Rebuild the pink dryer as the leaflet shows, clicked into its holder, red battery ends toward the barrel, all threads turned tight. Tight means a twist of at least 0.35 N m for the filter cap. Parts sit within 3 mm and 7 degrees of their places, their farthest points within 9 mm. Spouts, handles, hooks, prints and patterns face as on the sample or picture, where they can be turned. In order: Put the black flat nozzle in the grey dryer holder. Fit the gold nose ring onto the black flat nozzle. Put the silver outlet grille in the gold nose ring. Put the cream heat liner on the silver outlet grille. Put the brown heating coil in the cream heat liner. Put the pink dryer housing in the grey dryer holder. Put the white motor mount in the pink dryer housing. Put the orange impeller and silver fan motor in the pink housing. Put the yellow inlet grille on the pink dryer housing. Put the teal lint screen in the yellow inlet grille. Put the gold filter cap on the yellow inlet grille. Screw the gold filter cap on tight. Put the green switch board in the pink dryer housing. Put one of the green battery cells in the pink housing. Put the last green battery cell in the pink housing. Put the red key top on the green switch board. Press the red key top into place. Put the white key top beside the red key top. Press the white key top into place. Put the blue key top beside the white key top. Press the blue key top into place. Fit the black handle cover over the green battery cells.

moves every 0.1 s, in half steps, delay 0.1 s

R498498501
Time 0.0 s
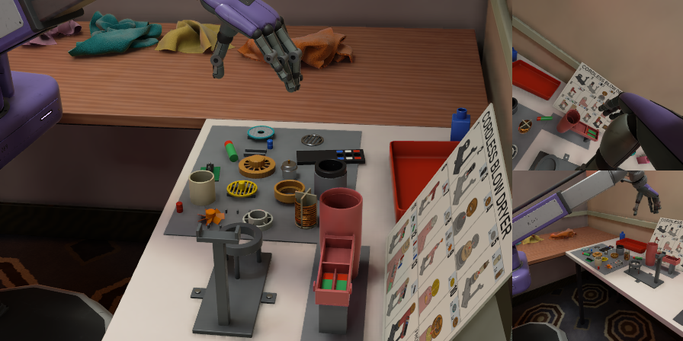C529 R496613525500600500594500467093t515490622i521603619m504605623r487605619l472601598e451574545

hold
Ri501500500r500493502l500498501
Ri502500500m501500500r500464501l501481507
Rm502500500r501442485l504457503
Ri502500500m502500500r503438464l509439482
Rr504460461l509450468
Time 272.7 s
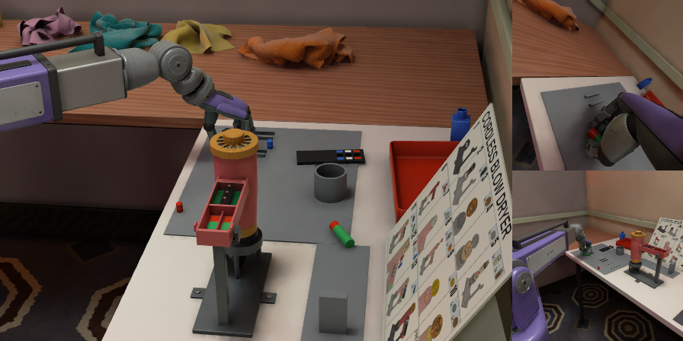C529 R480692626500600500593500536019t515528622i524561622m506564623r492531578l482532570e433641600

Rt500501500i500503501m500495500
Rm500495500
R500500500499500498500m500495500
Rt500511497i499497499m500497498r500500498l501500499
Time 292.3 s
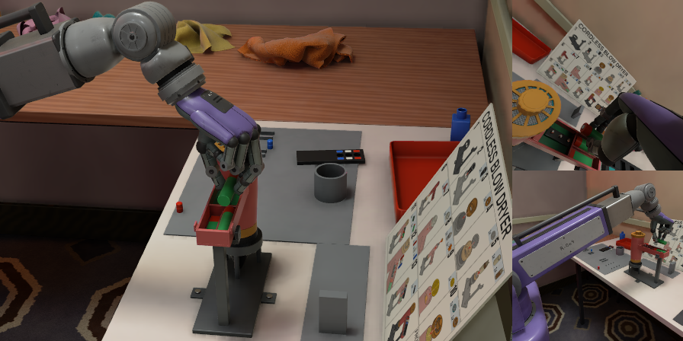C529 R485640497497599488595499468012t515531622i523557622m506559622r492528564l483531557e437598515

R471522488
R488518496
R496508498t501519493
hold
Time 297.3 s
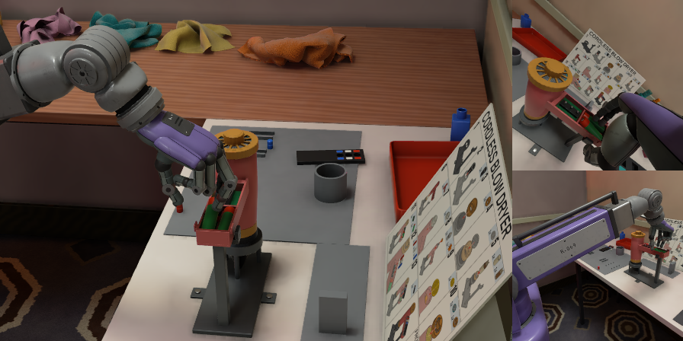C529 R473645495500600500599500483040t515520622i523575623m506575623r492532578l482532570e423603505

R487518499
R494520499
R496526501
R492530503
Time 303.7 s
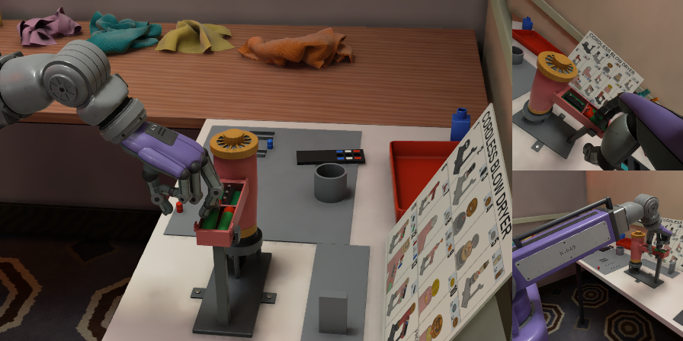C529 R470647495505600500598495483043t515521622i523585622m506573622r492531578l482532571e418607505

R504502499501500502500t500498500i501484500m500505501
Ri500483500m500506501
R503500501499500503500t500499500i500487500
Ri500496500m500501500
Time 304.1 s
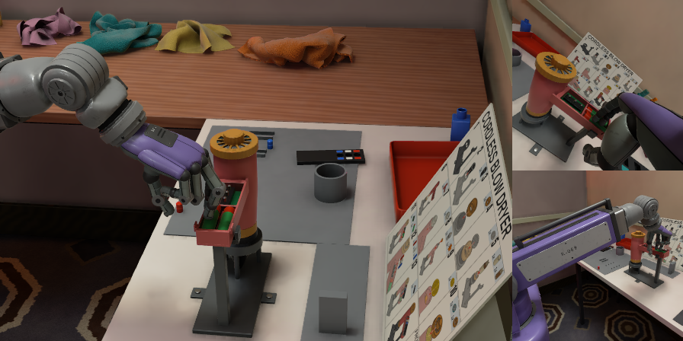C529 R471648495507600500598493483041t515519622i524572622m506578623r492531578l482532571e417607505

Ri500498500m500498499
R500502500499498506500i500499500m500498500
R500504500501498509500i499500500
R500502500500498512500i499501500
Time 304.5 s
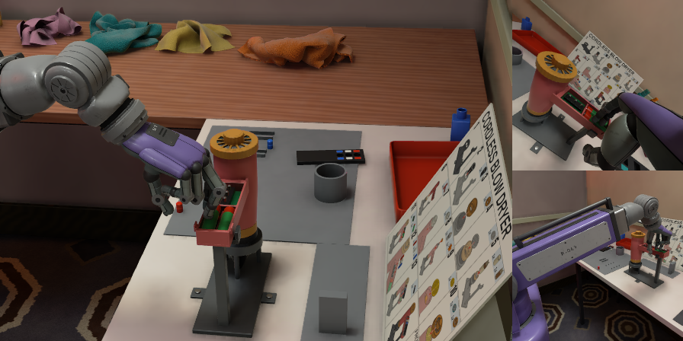C529 R471647495505600500598495483040t515519622i524572623m506576623r492531578l482532571e418607505

R502498499500500512500
R502492499499500510500i500502500
R500484500
R500482500i500503500
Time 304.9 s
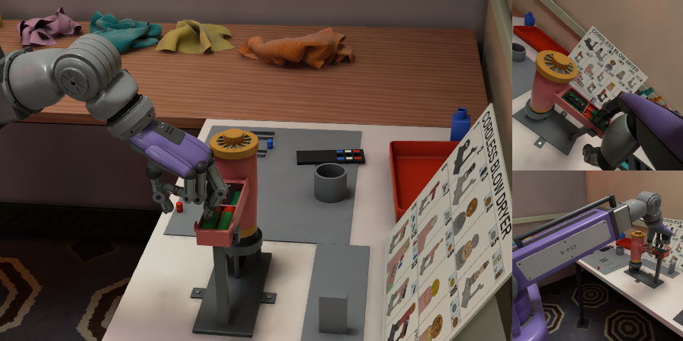C529 R471647495498600500599501483041t515519622i523574623m506576623r492531578l482532571e421604504

Ri500502500
R499494498
hold
hold
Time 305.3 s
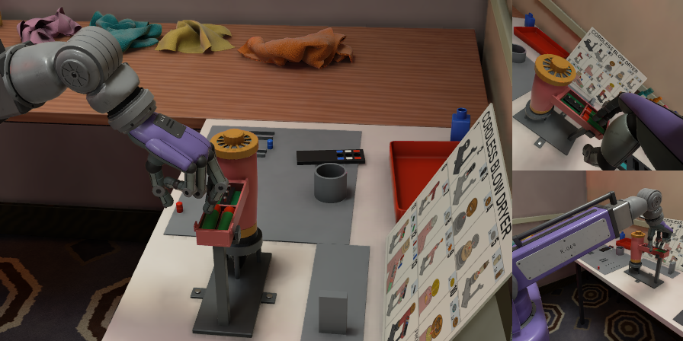C529 R471645495498600500599502484042t515519622i523576623m506576623r492531578l482532571e422602504

R500504500t500501500m500499500
R500510500501500497500i500499500
R500516500
R497520499
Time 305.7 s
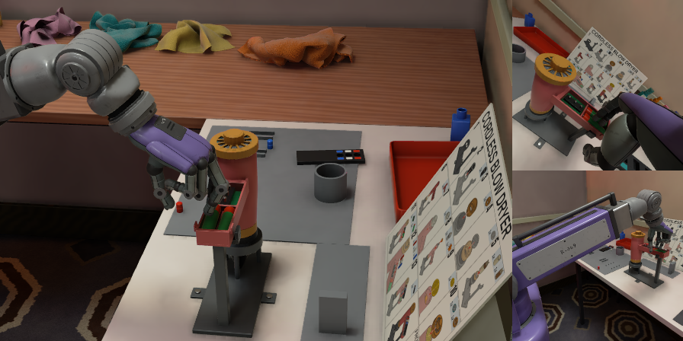C529 R472646495499600500599501484041t515520622i523575623m506575623r492531578l482532571e422603505

R496522501
R493526500
R490530499
R490536499
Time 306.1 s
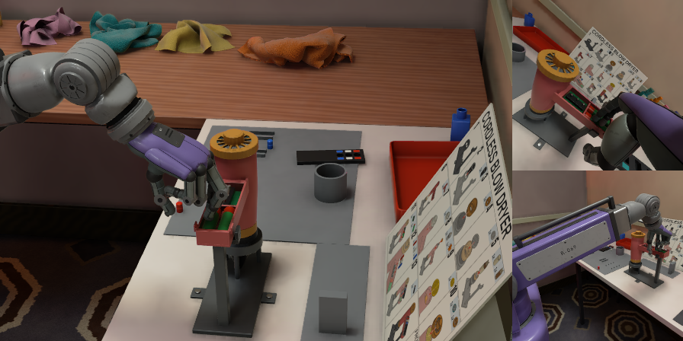C529 R471648495502600499599498484041t515520622i524576623m506577622r492531578l482532571e420606505

R490536499
Rm500497502
Ri500497500m500495502
Ri500496500
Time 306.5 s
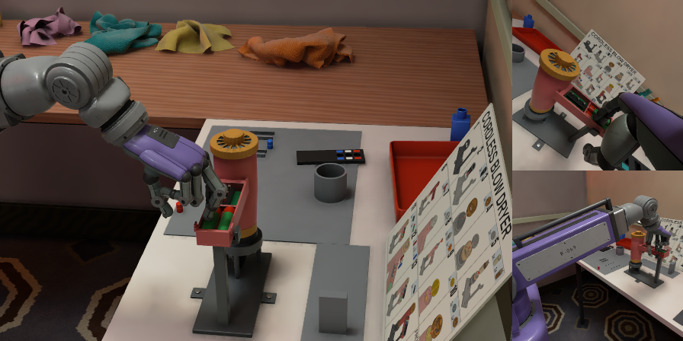C529 R471649495504600499599495484043t515520622i524578623m507579622r492531578l482532571e418608505

Rm500494502
R497534499i500495500m499493503
Rm499492503
R497528499i500495500
R499518498m499492503
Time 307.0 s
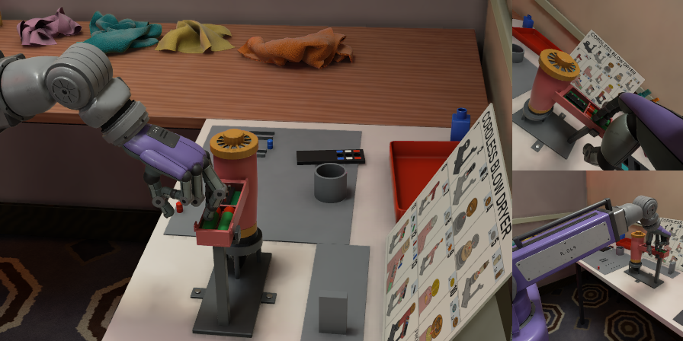C529 R471648496505600498599495484041t515520622i524575623m506577623r492531578l482532571e419607506

R502508496
R503496498i500498500m500492501
R502488496i500501500
R501480497i500503500m500495499
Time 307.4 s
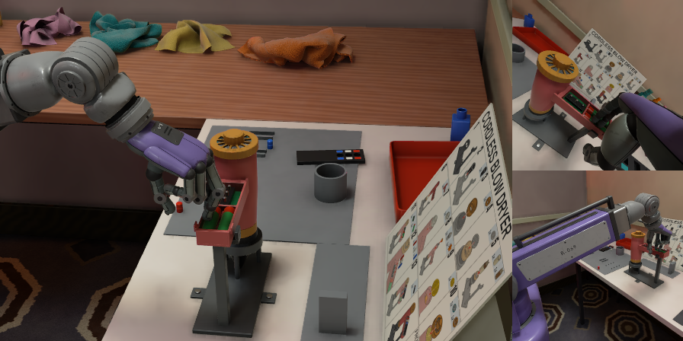C529 R471647495501600499599499484037t515520622i524572623m506571625r492531578l482532571e420606505

R499480498m500503499
Rm500505499
Rm500505499
Rm500503499
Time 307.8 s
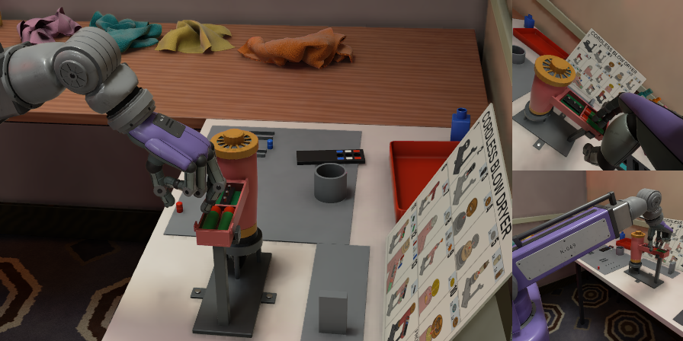C529 R472645495499600500599501484039t515520622i524575623m506574623r492531578l482532571e422603505

R499498498
hold
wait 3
R498500501500502500500
hold
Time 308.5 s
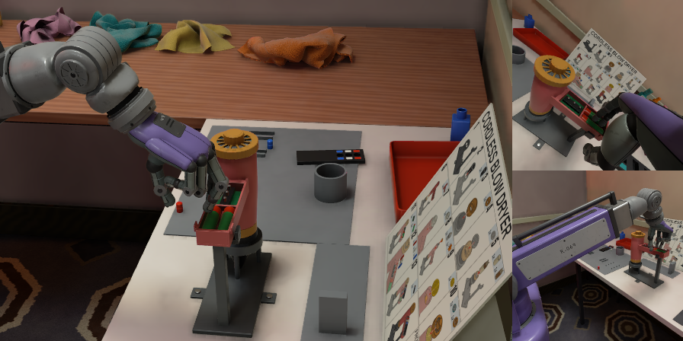C529 R472645495499600500599501483040t515520622i524575623m506575623r492531578l482532571e422602505

hold
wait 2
Rt499497501i499504500m500497499
Rt499488502i497514500m499487495
Rt500478501i496523497m499474482
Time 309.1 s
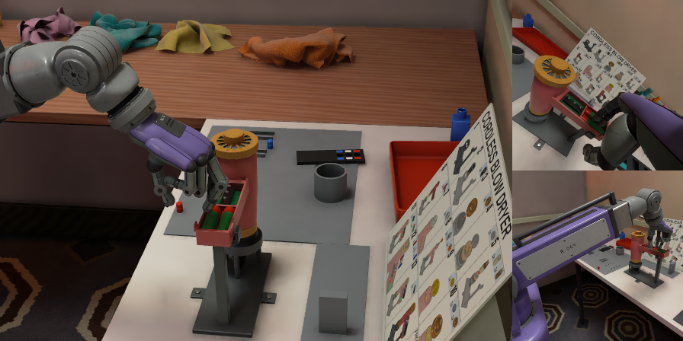C529 R472645495499600500598501483044t515517623i523580623m506571622r492531578l482532571e422602505

Rt500474499i495523495m500466468
Rt500480498i494516495m501475471
Rt500489498i496507497m500488481
Rm501496493
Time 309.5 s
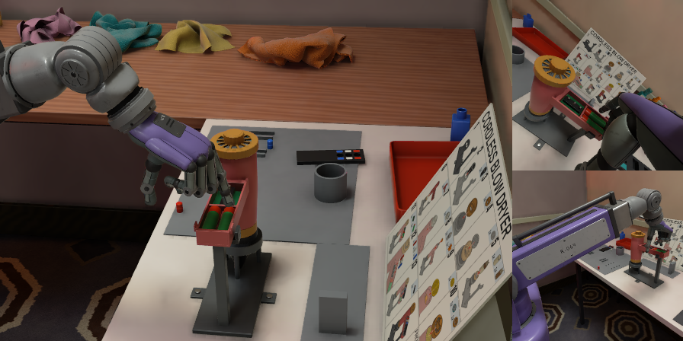C529 R472645495499600500598501483063t515492622i517602619m506539592r492531578l482532571e422602505

Rm500498497
R497496499t500503500i499499501
R498484504500502500500t500506501i499496502m500500499
R497470514500506500500t500509500i499493502
R493460533500514500500t500511500i500491502
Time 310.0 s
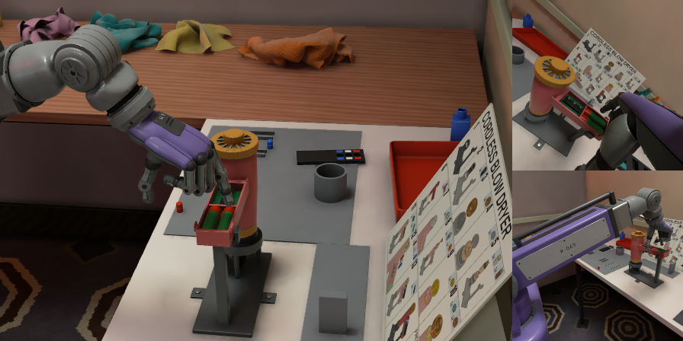C529 R472644496499600500598501482061t515493622i515602619m506536587r492531578l482532571e422602505

R489456553500522500500t500511500i500491502
R484458575499528498500t500511500
R483460590499534498500t500510500i500496501
R481468599500538500500t500509500i500495501
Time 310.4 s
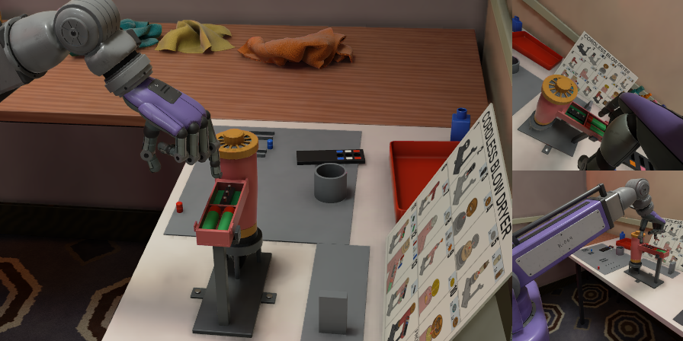C529 R470636505499600500595501469044t515505622i515592622m506537587r492531578l482532571e420595516

R482476600500540500500t500506500i500492501
R482484600500540500500t500505500i500490501
R482492600500540500500t500504500i500489501
R481504599501540502500t500504500i500488500
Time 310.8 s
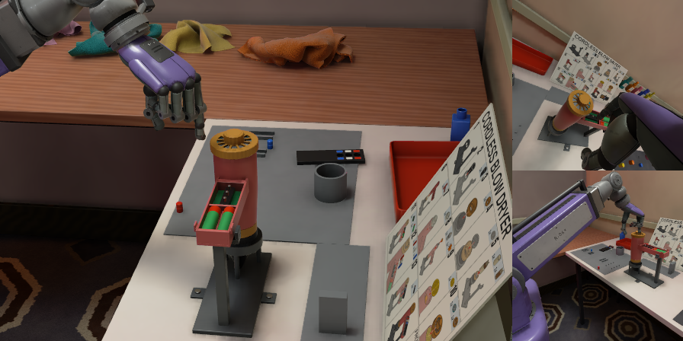C529 R466630528500600499581500442029t515515622i515582623m506537587r492531578l482532571e419592544

R481514599501540502500t500504500i500489500
R481528599503540501500t500505500i500494500
R483540597502540499500t500506500i500494500
R482558593500538500500t500506500i500494500
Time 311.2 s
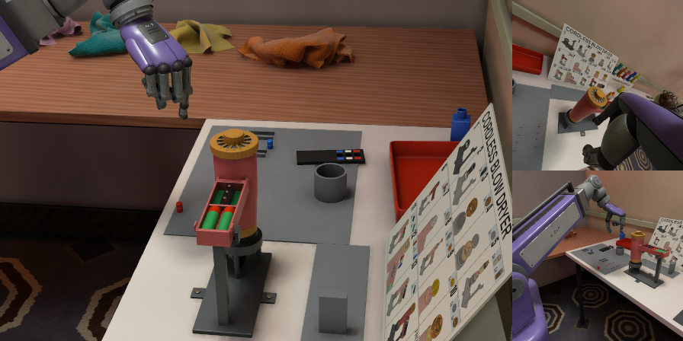C529 R462634548500600500562500422018t515520622i515571623m506537587r492531578l482532571e420596564

R484572585501534502500t500508500
R486586569501528502500t500504500
R490596557503524501500t500505500
R491602542503518501500t501505498i501494499m500499499r500500499l501500499
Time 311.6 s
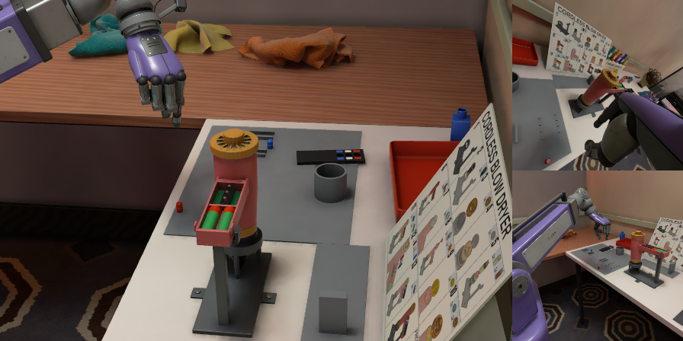C529 R460647563500600499545499411009t515527622i515565623m506537587r492531578l482532571e422605577

R493602529501512502500t500502500i500501500m501500500l500501500
R495592518500506500500i500501500m501500500
R497580509m500500501
R498562504502502499500
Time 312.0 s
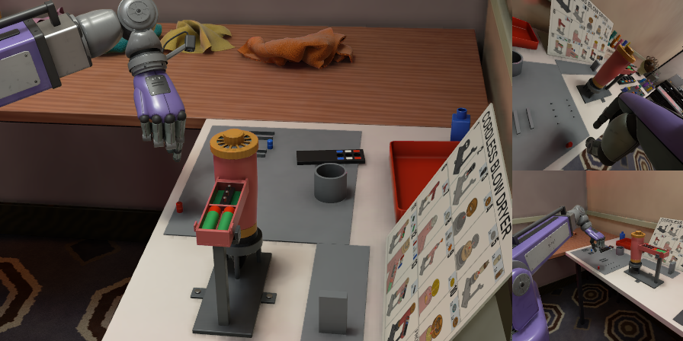C529 R459669570500600499536499407006t515530622i516565622m507536587r492531578l482532570e422624584

R498544501
R497522499
R499508498
hold
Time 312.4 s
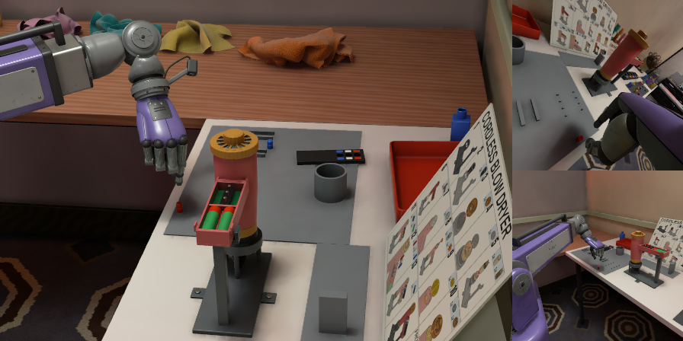C529 R458677570500600500535500406006t515529622i516565623m506536587r492531578l481533570e422629584

hold
hold
hold
R499516498
R499534498
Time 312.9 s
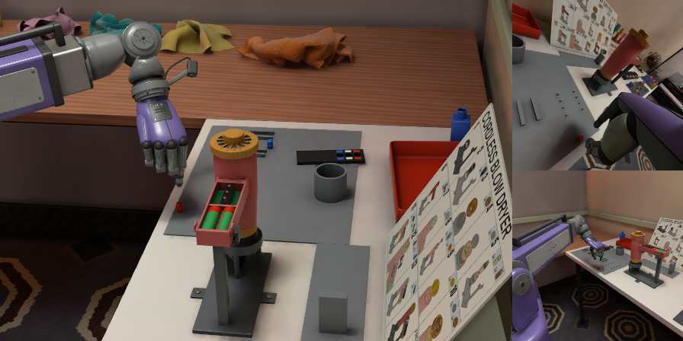C529 R458678570500600500535500406006t515529622i516565623m506536587r492531578l481533570e422629584

R500544500
R500546500
R500540500
R499532498
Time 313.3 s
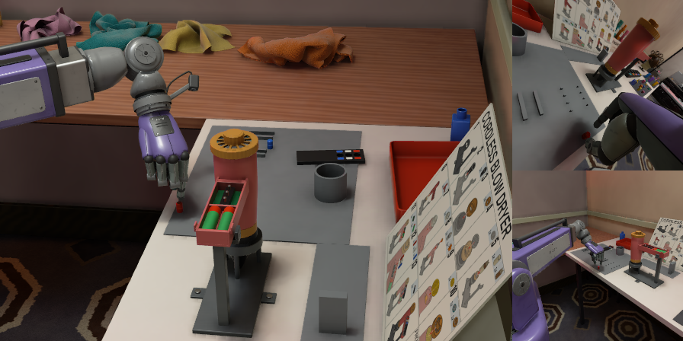C529 R459687570500600500535500406006t515529622i516565623m506536587r492531578l481533570e422637584

R497524499
R499518498
hold
R499502498
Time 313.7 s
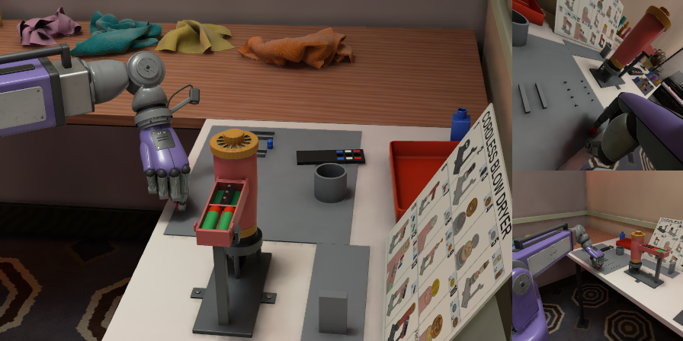C529 R459692570500600500535500406006t515529622i516565623m506536587r492531578l481533570e422641584

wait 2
Rt500505499
Rt500507500i500499500
hold
Rt500504500
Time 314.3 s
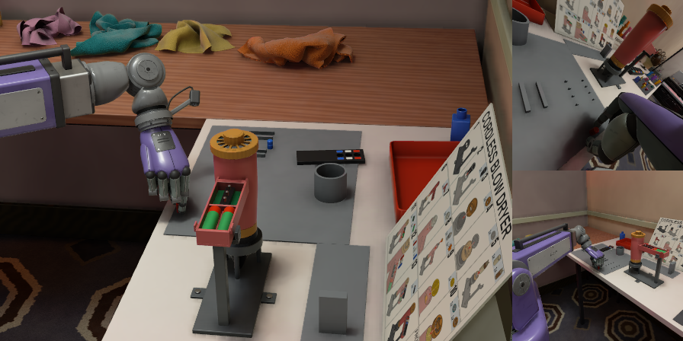C529 R459692570500600500535500406002t515534622i516565623m506536587r492531578l481533570e422641584

Rt500505500i500498500
Ri501497500
Rt500504500i501496500
Rt500505499i501495499
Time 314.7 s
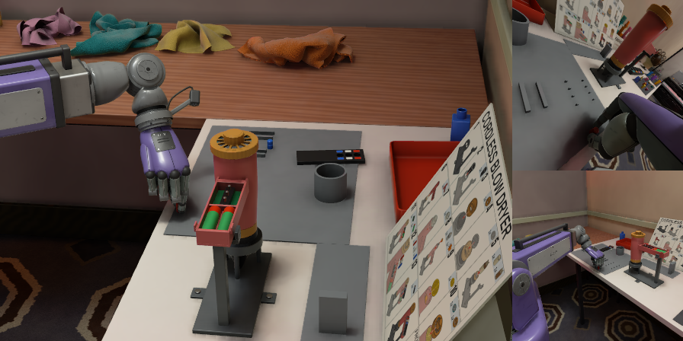C529 R459692570500600500535500406000t515538622i516563622m506536587r492531578l481533570e422641584

Rt500505498i500497499m500500499l501500500
Rt500508496i500493498m500498496r500499496l501499497
Rt501508496l502499496
Ri501493499m500498496r500499496
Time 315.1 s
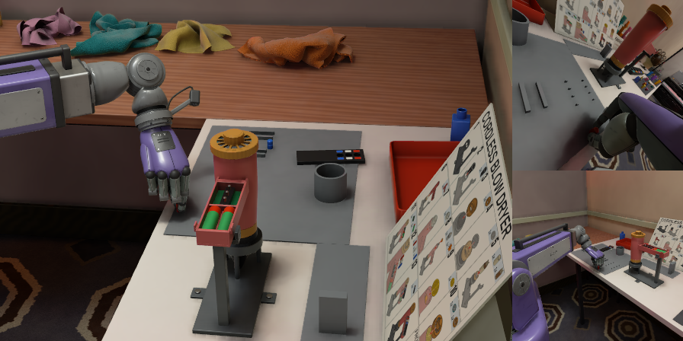C529 R459692570500600500535500406000t515539622i516562622m506536587r492531577l482532570e422641584

Rm500498496r500499496l502499496
Rm500498496r500499496l501499496
Rt500506498m500498496r500499496
Rt500507498m501498496r500499496l501500497
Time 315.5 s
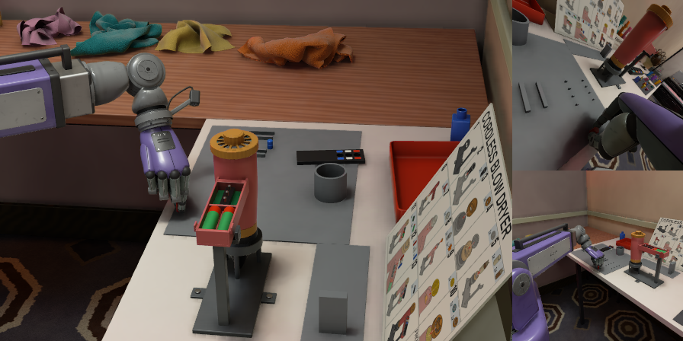C529 R459692570500600500535500406000t516539621i516561622m506534582r492530572l483531563e422641584

R499496498m501499496r500499496l501500497
R499480498m501499496r500499496
R501460494m500499496r500500496l500500498
R505438485500494500500m500499496
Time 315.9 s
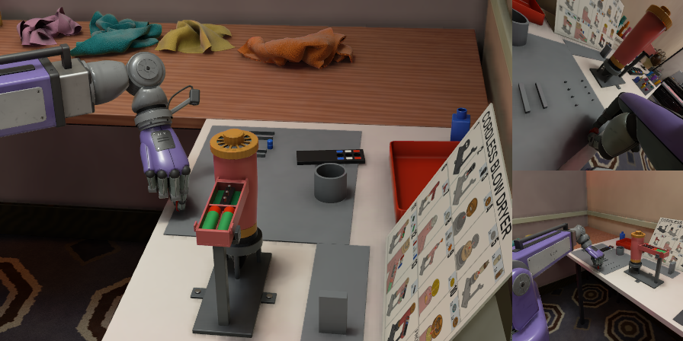C529 R458690570500600500535500406000t516538622i516561622m507533579r492529569l483531560e422640584

R511424473500488500500
R515408461500482500500m500500496r500500498
R520398451500478500500
R523392444500474500500
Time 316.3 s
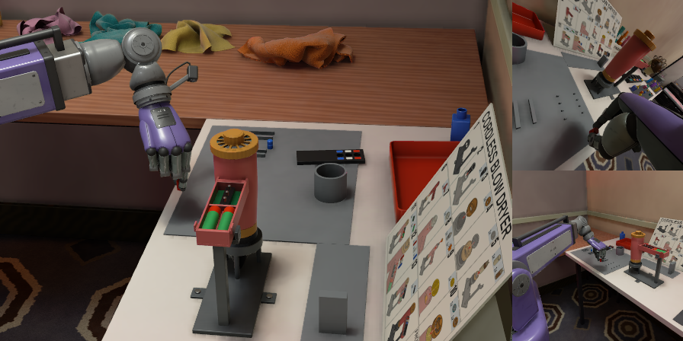C529 R461676566500600500542500409000t515539622i516561622m507533576r492529567l483531559e422628580

R524394441500472500500
R525396440500472500500
R528396436500470500500
R528398434499470498500
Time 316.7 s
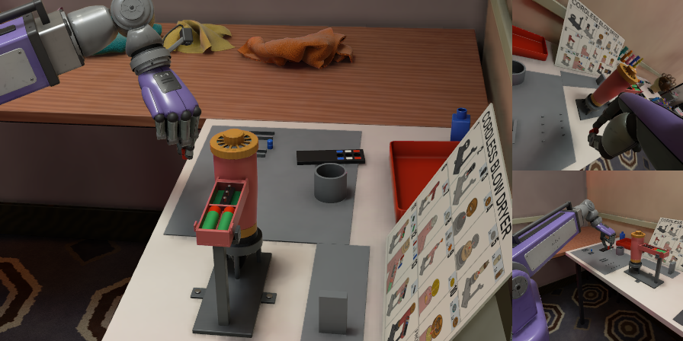C529 R466653554499600500560501420000t515539622i516561622m507533574r492529566l483531559e424607565

R528400429499468498500
R531404427499466498500
R533406423500464500500
R536414419500462500500
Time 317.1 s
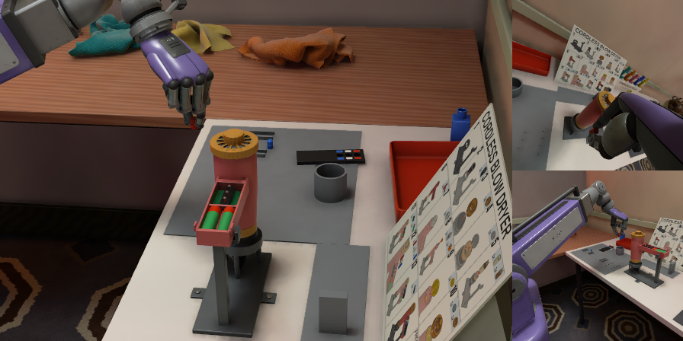C529 R471636542499600500574501433000t515539622i516561622m507533573r492529566l483531559e426595554

R535424415502460499500
R536450412501460497500
R534482413499460498500
R530532425499466498500
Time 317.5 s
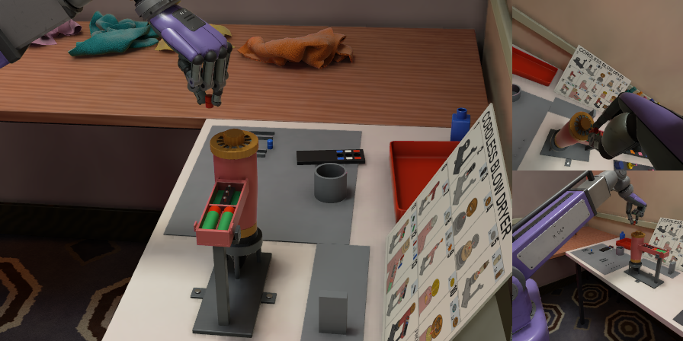C529 R479621526499600500589501455000t515539622i516561622m507533573r492529566l483531559e430582535

R522574442499474498500
R511592466499484498500
R503584483500492500500
R500568493
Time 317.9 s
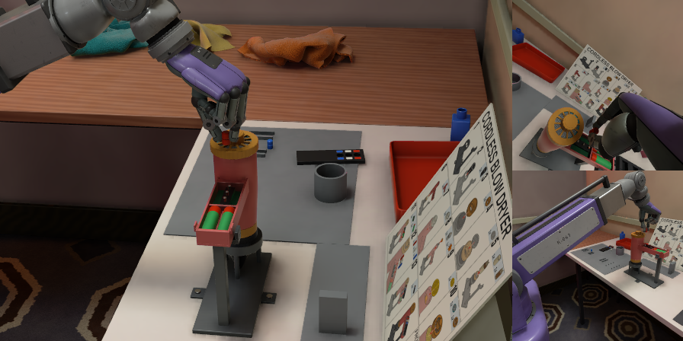C529 R484632514499600500596501473000t515539622i516561622m507533573r492529566l483531559e433592522

R498550497
R497528499
hold
hold
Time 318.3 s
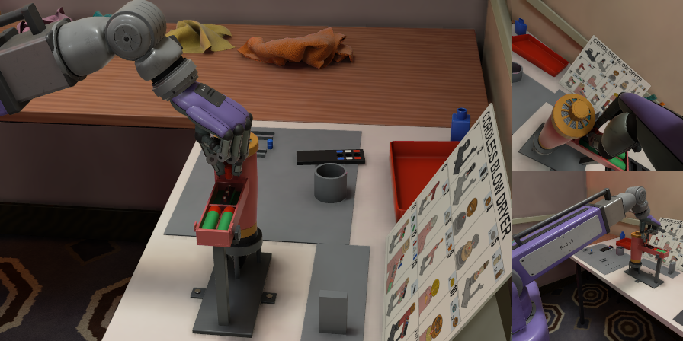C529 R484643513499600500597501474000t515539622i516561622m507533573r492529566l483531559e433601521

hold
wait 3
R499500498
R497504499501500497500
R497508499
